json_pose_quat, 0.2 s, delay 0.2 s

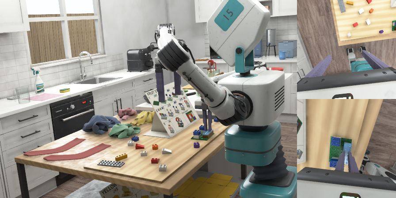R 400 -364 60, 0 0 -100, -100 -7 0, 13. L 323 183 371, 0 0 -100, 0 -100 0, 128. Base. Camera -375 1425 657, 53 -82 -20, -85 -53 -8
{"right": {"position": [0.400, -0.364, 0.060], "rotation": [0.000, 0.730, -0.683, 0.003], "gripper": 0.013}, "left": {"position": [0.323, 0.183, 0.371], "rotation": [0.001, 1.000, 0.000, 0.001], "gripper": 0.128}, "base": [0.000, 0.000, 0.000]}

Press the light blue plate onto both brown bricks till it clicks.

{"right": {"position": [0.399, -0.364, 0.058], "rotation": [0.000, 0.730, -0.683, 0.002]}, "left": {"position": [0.326, 0.181, 0.371], "rotation": [0.000, 1.000, 0.000, -0.001]}, "base": [0.000, 0.000, 0.001]}
